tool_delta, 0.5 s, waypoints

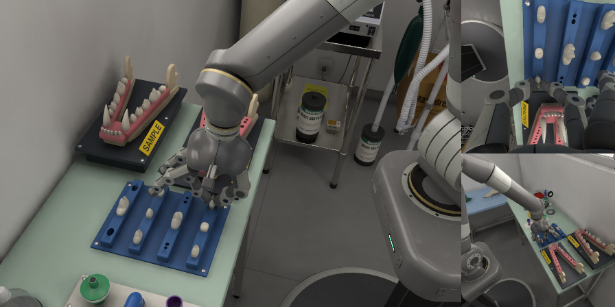R -1 692 592, -6 100 2, -97 -7 25, 5, tips 0 -15 176, 30 114 165, 0 13 178, -30 114 166. Base. Camera 746, 3 70 72, 100 -5 0

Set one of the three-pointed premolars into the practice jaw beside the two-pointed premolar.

R492508422490503516495t500510496i500486509m500487495r500487508 B500500500
